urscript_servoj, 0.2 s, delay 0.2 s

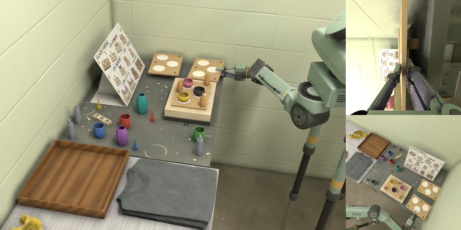R joints 69 92 130 59 144 95 -33, 437 -715 39, 94 -33 -11, -11 4 -99, 11. Torso joints 619. Base. Camera 891 1222 1158, -8 -80 -59, -100 8 3
servoj([1.1990, 1.6054, 2.2748, 1.0266, 2.5081, 1.6541, -0.5823])
rq_move(233)
set_torso([0.619])
set_base([0.000, 0.000, 0.0000])

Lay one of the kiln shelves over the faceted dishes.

servoj([1.1825, 1.6262, 2.2660, 1.0632, 2.4984, 1.6625, -0.5824])
rq_move(254)
set_base([0.000, 0.000, -0.0001])
